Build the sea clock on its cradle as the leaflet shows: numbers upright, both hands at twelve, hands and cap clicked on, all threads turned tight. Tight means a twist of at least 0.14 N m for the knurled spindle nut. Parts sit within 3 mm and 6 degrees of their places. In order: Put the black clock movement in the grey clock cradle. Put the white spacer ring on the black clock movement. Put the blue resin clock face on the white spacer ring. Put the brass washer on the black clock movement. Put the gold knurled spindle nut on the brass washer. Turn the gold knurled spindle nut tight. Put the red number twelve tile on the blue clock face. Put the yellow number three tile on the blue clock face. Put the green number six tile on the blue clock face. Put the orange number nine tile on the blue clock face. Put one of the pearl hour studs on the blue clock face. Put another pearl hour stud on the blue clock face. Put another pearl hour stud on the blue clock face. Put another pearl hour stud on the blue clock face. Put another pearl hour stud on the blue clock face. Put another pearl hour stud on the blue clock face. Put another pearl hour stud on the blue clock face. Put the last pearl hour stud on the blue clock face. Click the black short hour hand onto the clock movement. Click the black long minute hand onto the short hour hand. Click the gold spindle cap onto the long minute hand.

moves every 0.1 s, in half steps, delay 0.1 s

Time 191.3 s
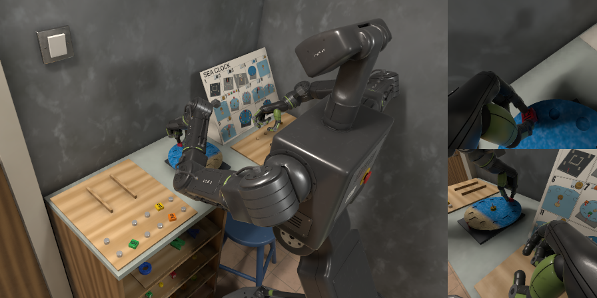C538 R555695529476577440404492527013t517527607i517567608m506543574r490540566l479539560e646631515 L476705514499600500575500434004t516466623i516440625m507455563r490457556l478459551e491667421

L501496498503502503500t500491497i502512496
hold
hold
hold
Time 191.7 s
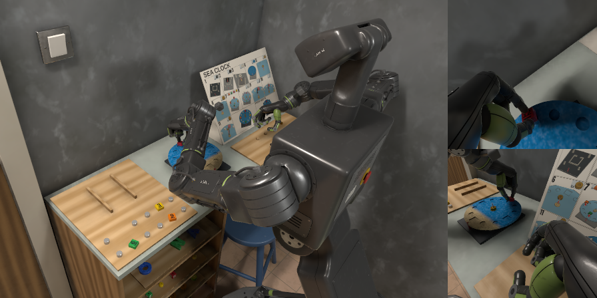C538 R555695529476577440404492527013t517527607i517567608m506543574r490540566l479539560e646631515 L476704515495600503573506432003t516466623i516440625m507455563r490457556l478459551e490668419

hold
L497498495
hold
hold
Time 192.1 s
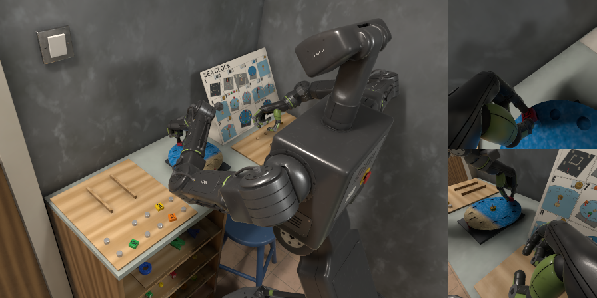C538 R555695529476577440404492527013t517527607i517567608m506543574r490540566l479539560e646631515 L476704514495600503574506433003t516465623i516440625m507455563r490457556l478459551e489668419

hold
L504498495499494507500e498490506
L507498495500490513500e497484510
L508498494500488516500e498484512
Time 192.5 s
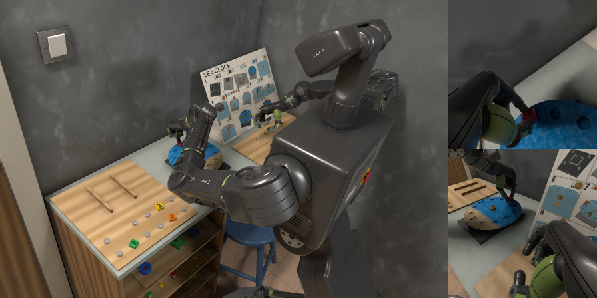C538 R555695529476577440404492527013t517527607i517567608m506543574r490540566l479539560e646631515 L476704514491600502575508435003t516465623i516440625m507455563r490457556l478459551e489667419

L509500495500490516500e500484513
L505502497500494510500e500486510
L501504496
L500506497t499491498i502513496e496490505
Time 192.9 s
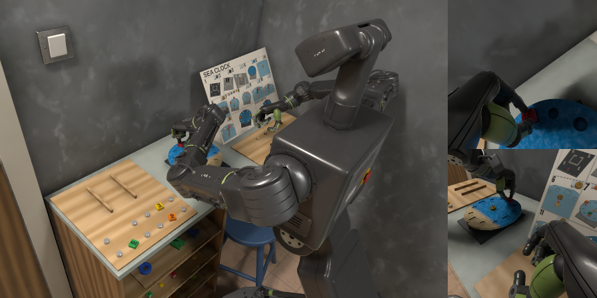C538 R555695529476577440404492527013t517527607i517567608m506543574r490540566l479539560e646631515 L477705514483598502578515439003t516465623i516440625m507455563r490457556l478459551e488664421

L500506497e495488503
Le497492503
hold
hold
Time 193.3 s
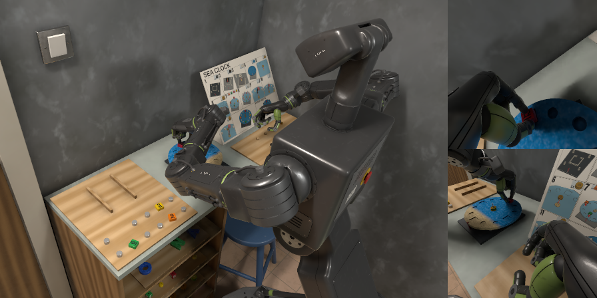C538 R555695529476577440404492527013t517527607i517567608m506543574r490540566l479539560e646631515 L477705514482598502578515439003t516466624i516441625m507455563r490457556l478459551e487662422

hold
L500502497t499495498i501506498
L500500497t500499500i500499500e497492503
Lt500502500i500498500e493486505
L500498497t500504500i499496500
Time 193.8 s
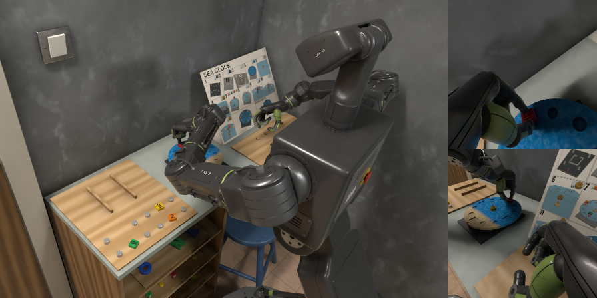C538 R555695529476577440404492527013t517527607i517567608m506543574r490540566l479539560e646632515 L477705514482598502578515439004t516467624i516440625m507455563r490457556l478459551e486662422

Lt500510500i499490500m500500502r500501502l500501501e496488505
L500496497i500488500m500503504r500503503l501503503
L498490496499504492500i500490500m500501507r500502506l501502505e486480501
L498484496498508483500i500497500m500500506r500501504e476470498
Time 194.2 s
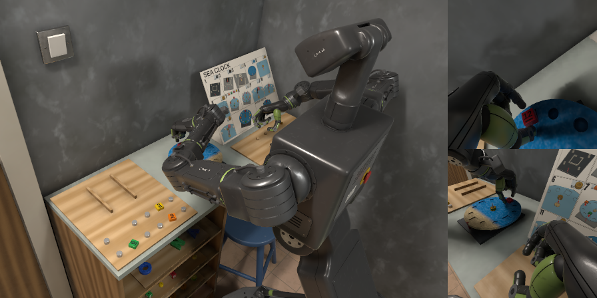C538 R555695529476577440404492527013t517527607i517567608m506543574r490540566l479539560e646631515 L477705514483599502578514439018t515476624i515430625m507457566r490459558l479461553e485659422

L495480496497512479500m499499506r500500503e470464496
L495482496496512476500i500502500m499500504r500500502l500499503e475468495
L497488495498508483500m500500503r500500502e484480497
Lr500500502l500500503
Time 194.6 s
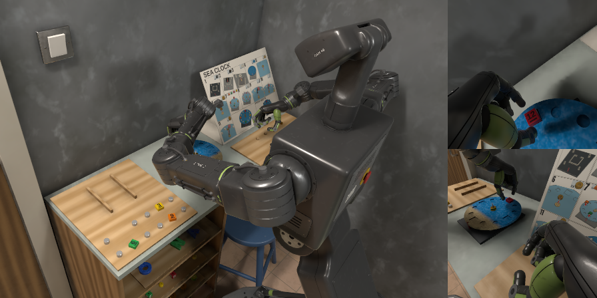C538 R555695529476577440404492527013t517527607i517567608m506543574r490540566l479539560e646631515 L476702513499600500574501433020t515478624i515428625m506457573r490460563l479460557e479653421

Lr500500502
L501496498500500500500r500500502
Lr500500502
L500498497499498502500
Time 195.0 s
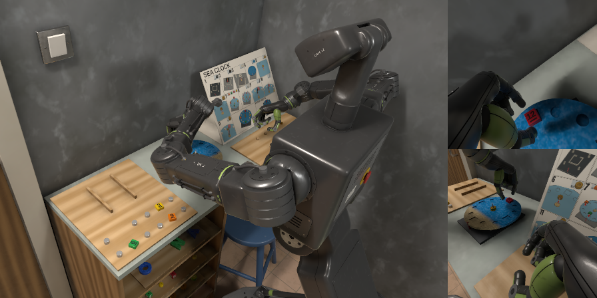C538 R555695529476577440404492527013t517527607i517567608m506543574r490540566l479539560e646631515 L477702514500600500574500432020t515478624i515429625m507457574r490460565l478461559e478652420

L497504497495490503500e513488519
L494508501489484507500e524478530
L496510502491486508500e527482533
L497512500495490506500
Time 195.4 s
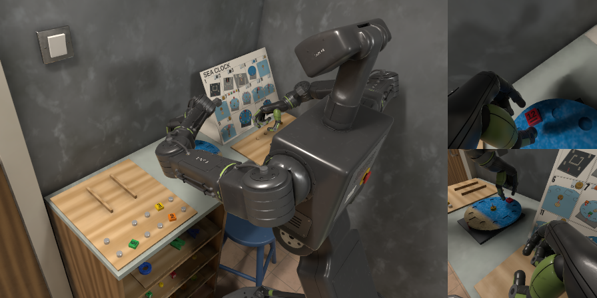C538 R555695529476577440404492527013t517527607i517567608m506543574r490540566l479539560e646631515 L476703514497600495579499438020t515478624i515429625m507457574r490460566l478461559e480650424

L498514496497494503500
L499512494
L500506497
hold
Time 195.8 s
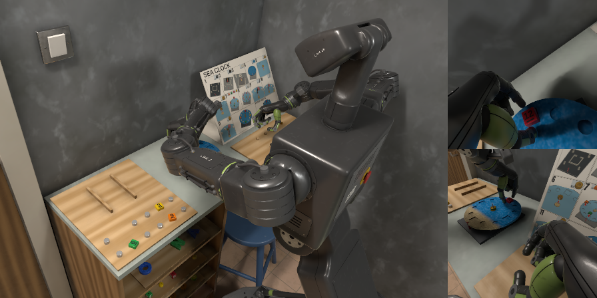C538 R555695529476577440404492527013t517527607i517567608m506543574r490540566l479539560e646631515 L475706514495600493581500441020t515478624i515429625m507457574r490460566l478461559e483649426

Lt500499500
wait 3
L503498497t500496500i499503500
L503498500
L503500500t500496500i500503500
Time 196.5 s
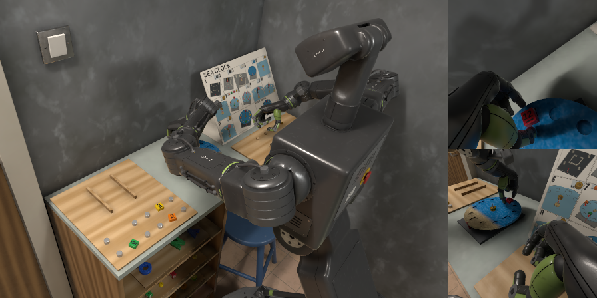C538 R555695529476577440404492527013t517527607i517567608m506543574r490540566l479539560e646631515 L475706514495600493581500441019t515477624i515429625m507457574r490460566l478461559e484649426

Lt500496500i500504500
Lt501496500
Lt501496500i500504500
Lt501496500i500499500
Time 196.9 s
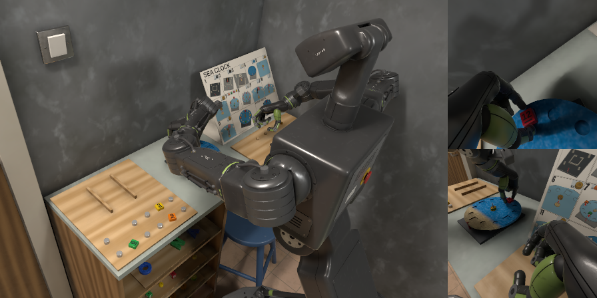C538 R555695529476577440404492527013t517527607i517567608m506543574r490540566l479539560e646631515 L476706514495600493581500441013t514473624i515433625m507457574r490460566l478461559e484649427

Lt501496500
L501500496t500495500
L501500496503500503500t501495500
L501500496505500507500t501497499i501503500
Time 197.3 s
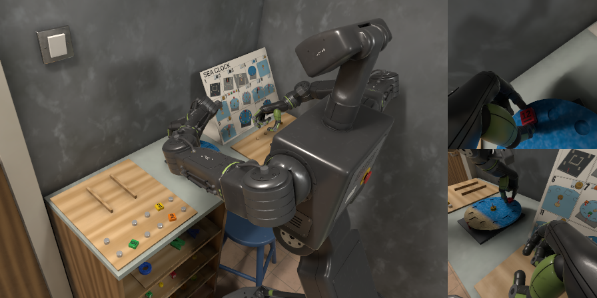C538 R555695529476577440404492527013t517527607i517567608m506543574r490540566l479539560e646631515 L476706514495600493581500441011t514470625i515432625m507456574r490460566l478461559e484649427

L500500497505500507500t501493498i501507499m500500498r500500498l500500499
Lt502489496i502512497m500500497r500500497l501500497
L498500496t502488497m500500497
L498500496t502487496i501511497m500500497r500500497l501499497
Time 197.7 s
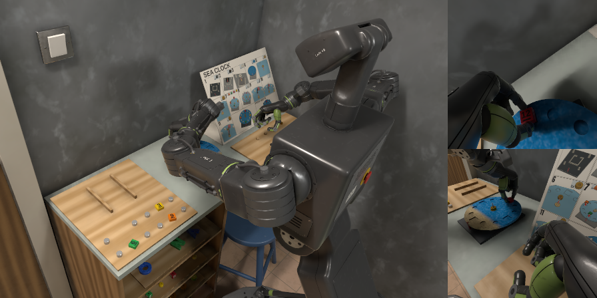C538 R555695529476577440404492527013t517527607i517567608m506543574r490540566l479539560e646631515 L476706514492600495581504441007t514468624i516435625m507456572r490460564l479461558e483650426

Lm500500497r500500497
Lm500500497l500500498
L498500496503500500500t502488497m500500497r500500497l500500498
L497498495511498496500
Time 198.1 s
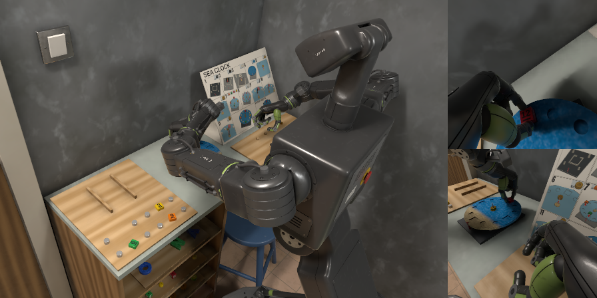C538 R555695529476577440404492527013t517527607i517567608m506543574r490540566l479539560e646631515 L476706514492600495581504441007t514468624i515435625m507456568r490460561l479460555e483650426

L496498492519496492500m500500497r500499497l500499498
L498498490523496491500
L498498490523496491500m500500497r500499498l500499498
L498498493515498494500
